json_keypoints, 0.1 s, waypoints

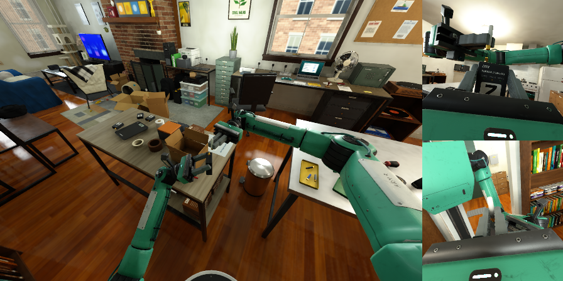R 524 -9 366, -79 62 -1, 62 79 -1, 9. L 503 13 301, -1 -86 50, -100 1 -1, 54. Base. Head 0 40. Camera 140 -1 709, 76 0 -65, 0 -100 0
{"right": {"points": [617.8, -83.3, 366.9, 514.6, -20.3, 366.5, 532.5, 2.4, 366.1]}, "left": {"points": [504.8, 116.8, 240.6, 466.0, 13.6, 300.6, 540.1, 12.6, 301.2]}, "base": [0.0, 0.0, 0.000], "head": [-0.001, 0.698]}

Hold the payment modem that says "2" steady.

{"right": {"points": [617.6, -82.6, 367.1, 515.2, -18.7, 366.6, 531.5, 2.0, 366.2]}, "left": {"points": [505.2, 108.5, 243.8, 471.2, 5.1, 303.7, 535.3, 4.3, 304.3]}, "base": [-0.3, 0.3, -0.001], "head": [0.001, 0.698]}
